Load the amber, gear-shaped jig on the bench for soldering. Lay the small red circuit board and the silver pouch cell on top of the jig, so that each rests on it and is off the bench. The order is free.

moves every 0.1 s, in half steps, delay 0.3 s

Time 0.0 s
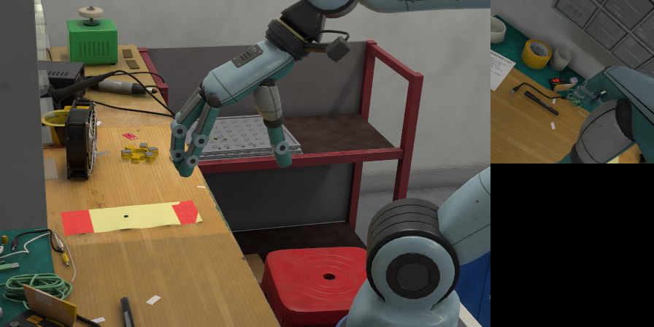C525 R504618502500600500404500474114t518487647i525624648m505625649r485625645l467623622e639558497

hold
Rm500498500
Ri497500500m500477498r500488501l500497501
Ri495500500m500448482r500451492l502474508
Ri494500499m502437454r502431465l507437495
Rm503456450r503443437l509429461
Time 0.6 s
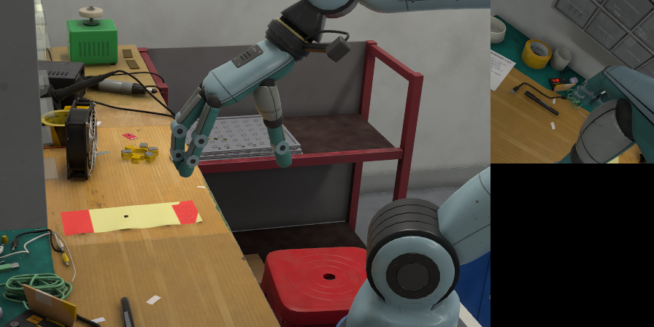C525 R504618502500600500404500474114t518487647i524624648m505617649r485622645l467622623e639558497

Ri498502499m502482466r503475446l506456446
Rl501489459
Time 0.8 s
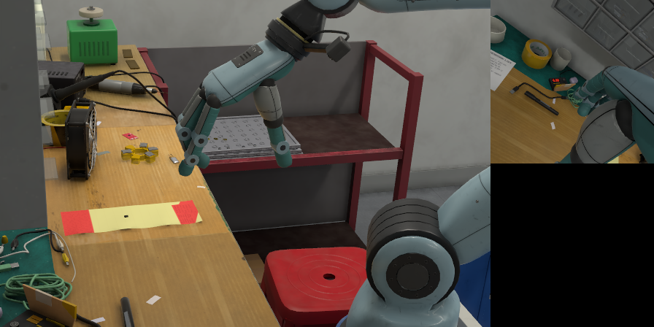C525 R504618502500600500404500474091t518487647i520622649m505570628r485573633l469589630e639558497

Rm500498492l500501485
Ri499500500m500500494r500500498l501501494
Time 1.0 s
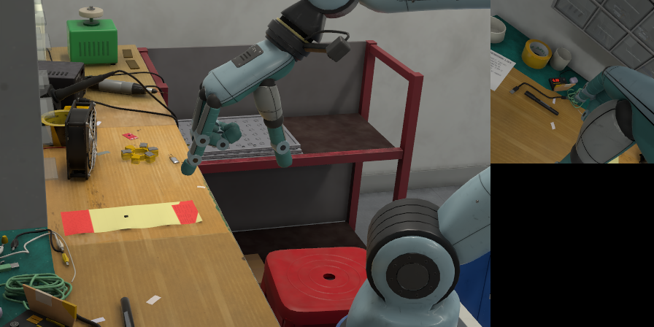C525 R504618502500600500404500474081t518487647i518620649m507553597r488548586l475544590e639558497

R499502506500502500500t500503501i500496500l501501496
R495506518500506500500t500507501i500493500
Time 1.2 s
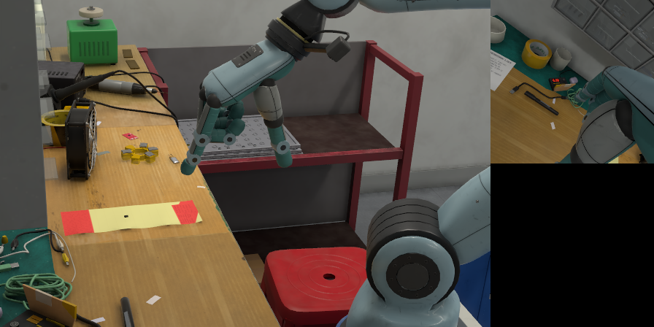C525 R504618502500600500404500474081t518487647i518621649m507552592r488548580l474545575e639558497

R488510534500512500500t500510501i500491500
R483516552498518499500t500511500i500491500
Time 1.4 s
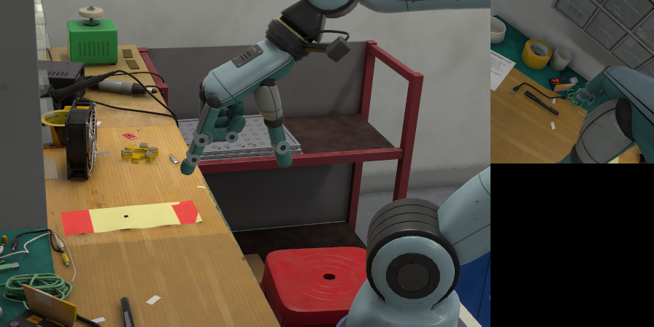C525 R504618503500600500403500474080t518488647i518619649m507552589r488548579l475546572e639558497

R476520569498526499500t500510500i500490500
R473526583497534501500t500510500i500489498
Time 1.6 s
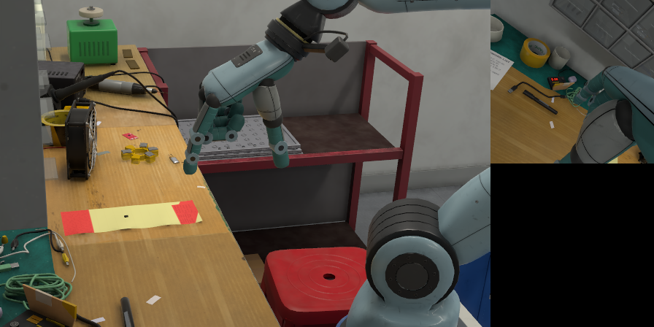C525 R503619505500600500403500476070t518494648i518613649m507552588r488548579l475546571e638557495

R471528591497540501500t500510500i500489492
R470530596497546501500t500510495i500490486
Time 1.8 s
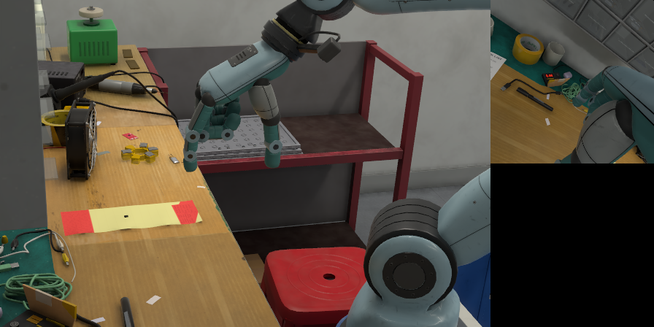C525 R501620510500600499401500483060t518501648i518606649m507552588r488548579l475546571e634556489

R470528596498548499500t500510488i501491484
R470530596498550499500t500509484i501492489
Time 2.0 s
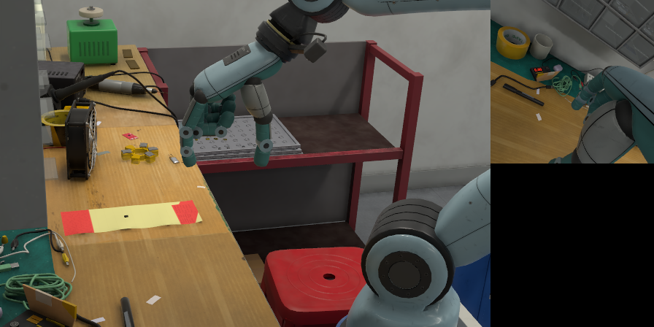C525 R499623517500600497400500494050t518507648i518598646m507552588r488548579l475546571e629554484

R470530596498550499500t501507485i502491495
R470530596499550502500t501508491i501490499
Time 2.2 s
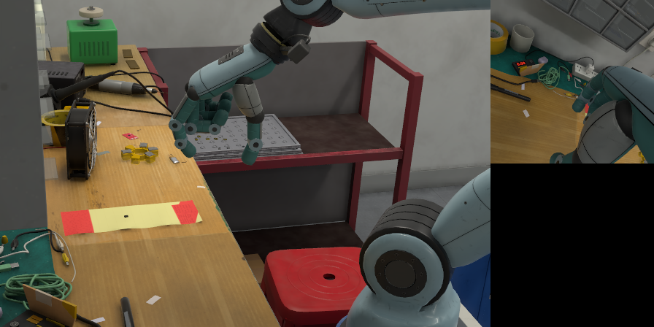C525 R496625525500600496400500508038t519515643i519591635m507552588r488548579l475546571e623552482

R469530595499550502500t501509496i501494499
R469530595499550502500t501510499i500496500
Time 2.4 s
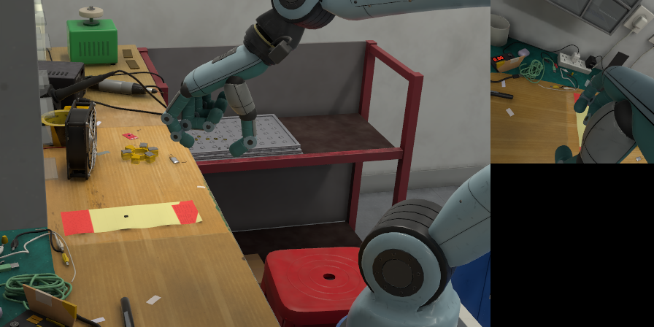C525 R493628533500600495402501522030t519521632i520585630m507552588r488548579l475546571e618549482

R469530595499550502500i500498500
R470528593501550503500t500499499i501496499
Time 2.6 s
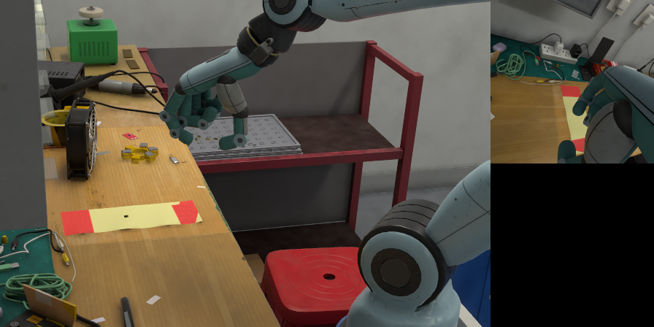C525 R491630541498600494407501536022t520526628i520580630m507552588r488548579l475546571e612547483

R470528593501550503500t500504498i502490496m500500497r500500497l500500498
R470528593501550503500t500499500i499500500m500500501r500499500l501500500
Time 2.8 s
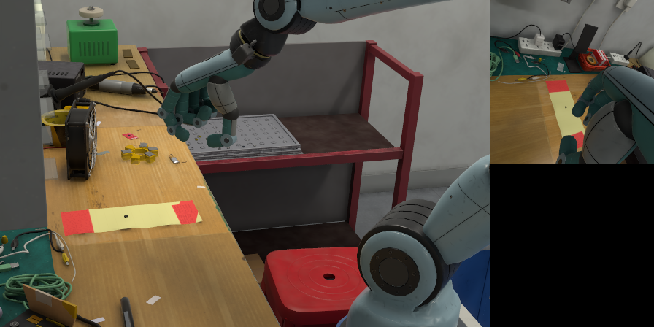C525 R488633549497600493413501549016t520532628i520579630m507552588r488548579l475546571e606545485

R470530593499550502500t500503501i499503501m500500501r500500501l500500501
R470530593501550503500l500500501
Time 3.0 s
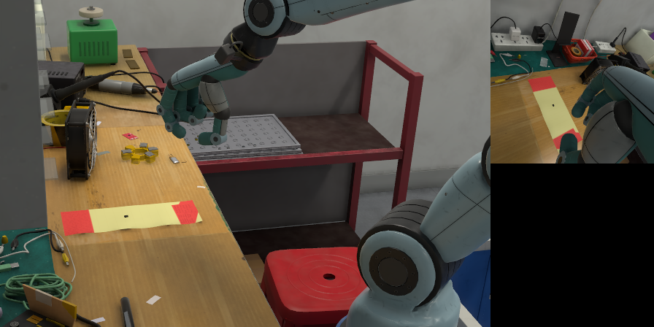C525 R486635557496600493421501561014t520531627i521575628m507552587r488548578l475546571e600542488

R470530593500550504500
R467530594500550504500
